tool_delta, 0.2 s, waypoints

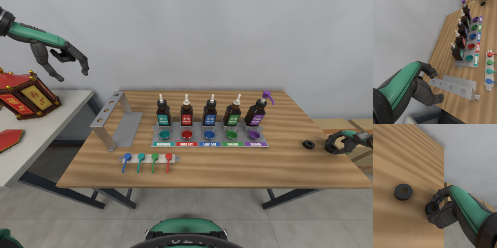R 683 500 311, -1 100 0, 26 0 97, 33, tips 15 22 124, 24 70 125, 6 70 125, -10 40 61, -21 39 55. L -369 185 392, 0 100 0, -73 0 -69, 52, tips 15 -13 124, 23 -80 125, 6 -80 125, -10 -40 66, -22 -39 60. Base. Head 0 41. Camera 518, 0 73 68, 100 0 0

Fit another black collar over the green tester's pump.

R500500488500500500485t504537485i497480494m500479492r500500498l500500499 L500500500500500500501t500500500i500500500m500500500r500499500l500500500 B500500500
